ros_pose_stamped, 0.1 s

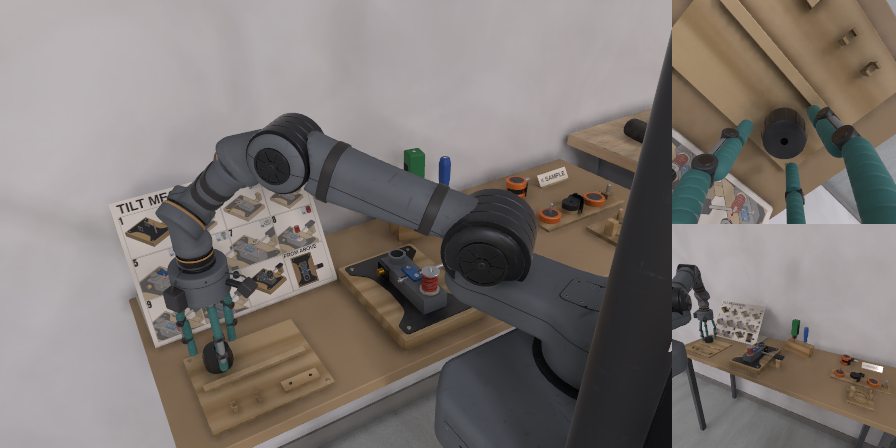R 575 353 46, 0 0 -100, -100 -1 0, 73. Base. Camera -222 477 772, 77 -38 -52, -47 -88 -5
pose: {position: {x: 0.5747, y: 0.3528, z: 0.0456}, orientation: {x: -0.710, y: 0.704, z: 0.001, w: 0.002}}
gripper: {position: 0.0734}
base: {forward: 0.0000, left: 0.0000, turn_left: 0.000}

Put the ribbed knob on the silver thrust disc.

pose: {position: {x: 0.5757, y: 0.3527, z: 0.0316}, orientation: {x: -0.710, y: 0.704, z: 0.001, w: 0.004}}
